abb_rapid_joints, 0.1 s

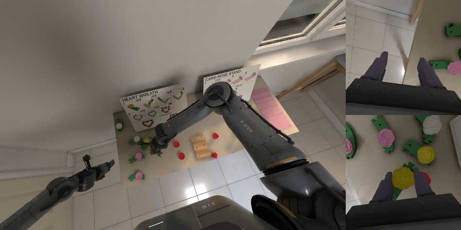R joints 75 2 -127 94 -31 -19 -88, 327 95 88, 5 36 -93, 99 -14 0, 44. L joints 21 80 -72 120 -28 -38 -73, 308 380 107, 30 1 -95, 5 -100 0, 66. Torso joints 585. Base. Camera 214 -16 892, 35 -10 -93, -28 -96 0
T_ROB_R: MoveAbsJ [75.1,2.4,-126.8,94.2,-31.4,-19.4,-88.3], vmax, fine, tool0;
T_ROB_R: g_MoveTo 43.5;
T_ROB_L: MoveAbsJ [21.1,80.3,-71.6,119.7,-27.9,-37.6,-72.8], vmax, fine, tool0;
T_ROB_L: g_MoveTo 65.7;
Set_torso [584.5];
Set_base [0.0,0.0,0.0];

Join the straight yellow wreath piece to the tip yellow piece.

T_ROB_R: MoveAbsJ [74.8,1.7,-126.6,93.4,-31.6,-19.3,-88.0], vmax, fine, tool0;
T_ROB_R: g_MoveTo 34.0;
T_ROB_L: MoveAbsJ [21.1,80.4,-71.6,119.7,-27.9,-37.5,-72.8], vmax, fine, tool0;
Set_base [0.0,-0.2,0.0];
